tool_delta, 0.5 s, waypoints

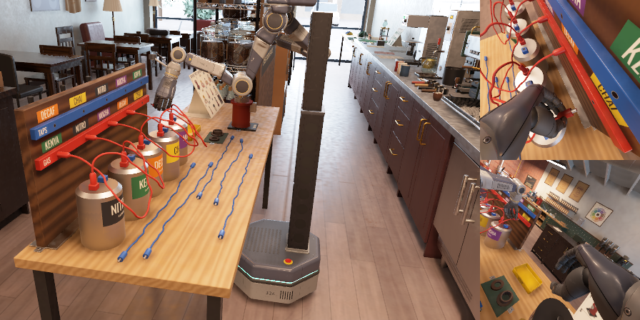R 18 337 2288, -41 88 -24, -84 -47 -28, 27, tips 15 26 124, 21 67 125, 4 68 126, -13 68 122, -27 70 110. L -343 465 1772, -29 85 44, 14 -42 90, 10, tips 15 -37 123, 21 -62 125, 4 -62 125, -13 -62 120, -28 -58 110. Base. Camera 734, 2 37 93, 100 -4 0

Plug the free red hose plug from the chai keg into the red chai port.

R500500500500500500499t500500500i500501501m500500500r500500500l499500500 L525504501504478490490t502481492i499514495m500506497r500500500 B500500500
